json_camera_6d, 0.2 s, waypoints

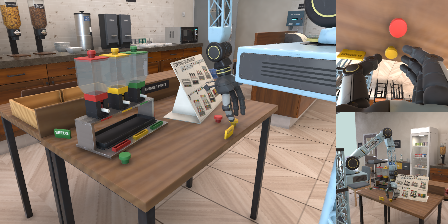R 287 9 1054, 27 94 21, 48 -32 82, 52, tips 0 -39 176, 30 36 178, 0 36 178, -30 36 178. Base. Camera 409, -1 -94 -33
{"arm": {"position": [0.287, 0.009, 1.054], "rotation": [-0.834, 0.123, 0.537, 0.479, -0.320, 0.817], "gripper": 0.052, "thumb": [0.000, -0.039, 0.176], "index": [0.030, 0.036, 0.178], "middle": [0.000, 0.036, 0.178], "ring": [-0.030, 0.036, 0.178]}, "base": [0.000, 0.000, 0.000]}

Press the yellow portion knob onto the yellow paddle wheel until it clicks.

{"arm": {"position": [0.287, 0.024, 1.059], "rotation": [-0.835, 0.121, 0.537, 0.479, -0.321, 0.817], "gripper": 0.035, "thumb": [0.000, -0.029, 0.176], "index": [0.030, 0.027, 0.178], "middle": [0.000, 0.026, 0.178], "ring": [-0.030, 0.026, 0.178]}, "base": [0.000, 0.000, 0.000]}
